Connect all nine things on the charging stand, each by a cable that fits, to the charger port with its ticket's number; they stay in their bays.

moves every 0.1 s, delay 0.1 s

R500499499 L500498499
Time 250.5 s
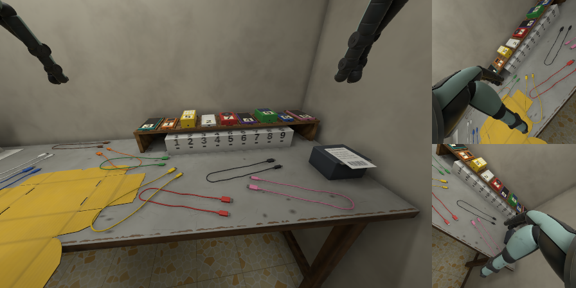C529 R534504282500600500509500600080t513490603i518589604m503590605e596494237 L441502294500600500491500400080t513510603i518411604m503410605e388509252 E506508

L500499499
R501499499 L501500499
R501500499e502498501 Le498498500
Re503495501 Le496495499
Re504493501 Le495494498
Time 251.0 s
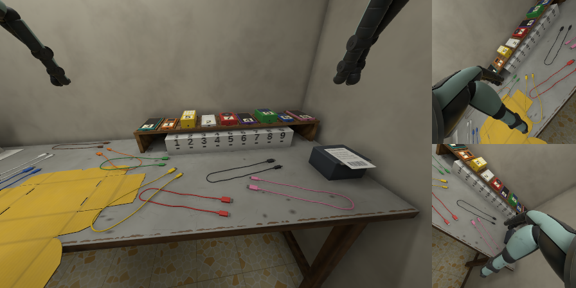C528 R534506283500600500509500600080t513490603i518589604m503590605e596494238 L441504295500600500491500400080t513510603i518411604m503410605e387510252 E506508

Re504493501 Le495494497
Re504492500 Le495493496
Re504490500 L501500500e494491495
R501500500e505489499 Le493490493
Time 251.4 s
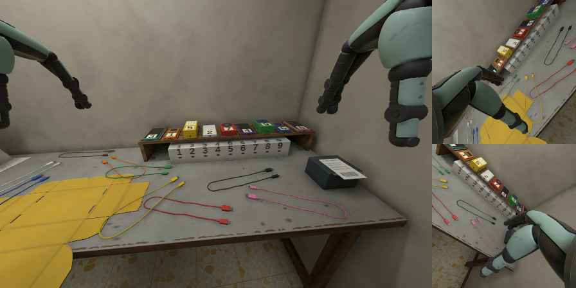C526 R535514287500600500509500600080t513490603i518589604m503590605e598499242 L441511300500600500490500400080t513510603i518411604m503410605e386515255 E506508

Re505487499 Le493488492
Re504487499 Le493487492
Re504486498 Le493486491
Re504486498 Le494485491
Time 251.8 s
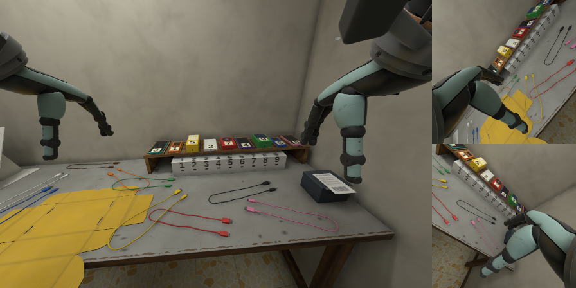C523 R536526294500600500510500600080t513490603i518589604m503590605e601505248 L442524307500600500490500400080t513510603i518411604m503410605e383521259 E506508

Re503485498 Le494484490
Re503486498 L500499499e494484490
Re502486498 Le495484491
Re502486498 Le496484492
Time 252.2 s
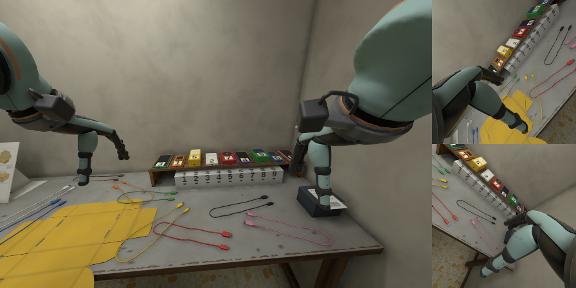C520 R537539302500600500510500600080t513490603i518589604m503590605e603511254 L443537315500600500490500400080t513510603i518411604m503410605e381527262 E506508

Re502487499 Le496484493
Re501486499 Le497484493
R500498499e501486499 Le497484494
Re501487500 L501498498e497484494
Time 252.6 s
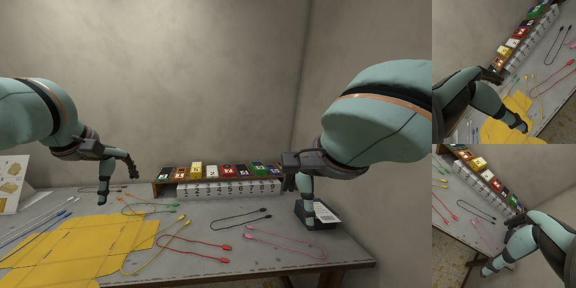C517 R537551309500600500510500600080t513490603i518589604m503590605e605516260 L444549322500600500490500401080t513510603i518411604m503410605e380531265 E506508

Re501489500 Le498486495
Re501491500 L500498499e498489497
Re500492500 Le499491498
R501498499e500493499 Le499491498
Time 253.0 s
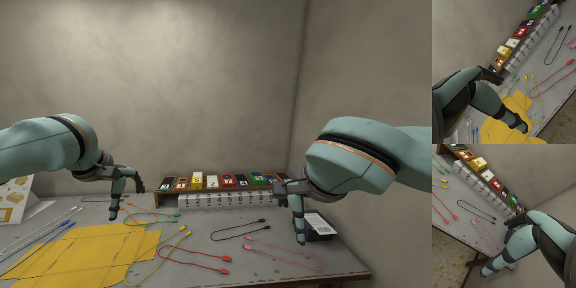C514 R538561315500600500510500600080t513490603i518589604m503590605e606520265 L444559328500600500490500401080t513510603i518411604m503410605e379535268 E506508

Re500495500 L501498498e499493499
Le499495499
R500497498 L500497498
hold
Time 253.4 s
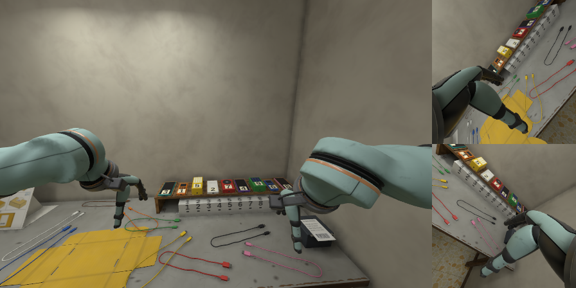C514 R538565317500600499510501599080t513490603i518589604m503590605e606523267 L445563329500600500490500401080t513510603i518411604m503410605e379536269 E506508

hold
hold
R501498499
hold
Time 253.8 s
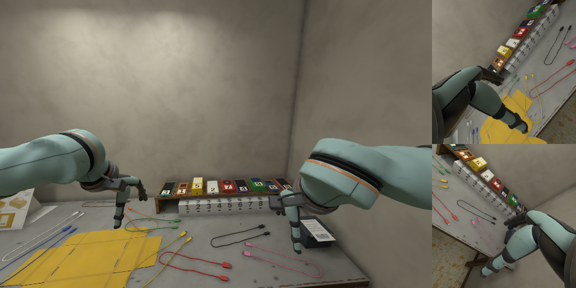C514 R538565316500600499510501599080t513490603i518589604m503590605e606523267 L444563329500600500490500401080t513510603i518411604m503410605e379536269 E506508

hold
E498512
E494538
E489571
E485599
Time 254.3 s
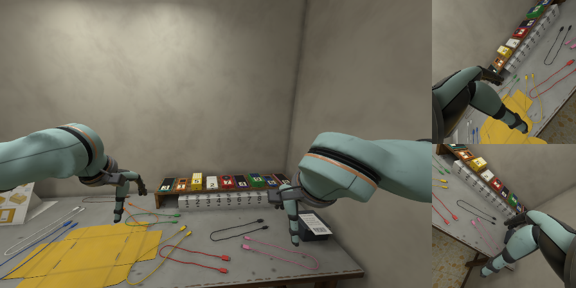C517 R537564317500600499509500600080t513490603i518589604m503590605e606521268 L444562329500600500491500400080t513510603i518411604m503410605e379535268 E506511

E483614
E483610
E486589
E491555
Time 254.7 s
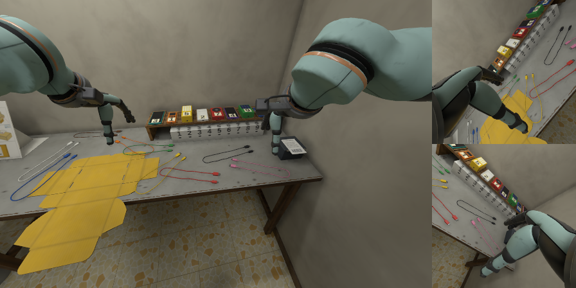C543 R531553321500600499502501600080t513490603i518589604m503590605e603511277 L436551327500600500498500400080t513510603i518411604m503410605e376524261 E502537

hold
hold
hold
hold
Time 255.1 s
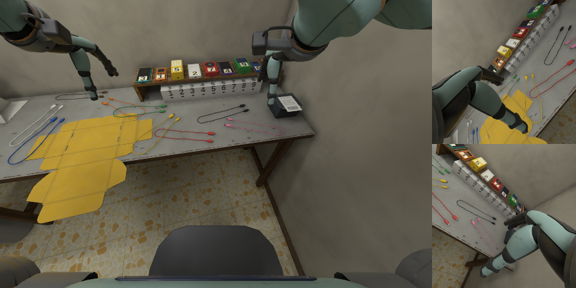C554 R528549325500600500499500600080t513490603i518589604m503590605e601507283 L433547327500600500501500400080t513510603i518411604m503410605e375520260 E500548

hold
hold
hold
hold
Li501500500m501500500
Li502500500
Lm502500500
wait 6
Ri501500500m501500500
Ri502500500
Rm502500500
hold
hold
hold
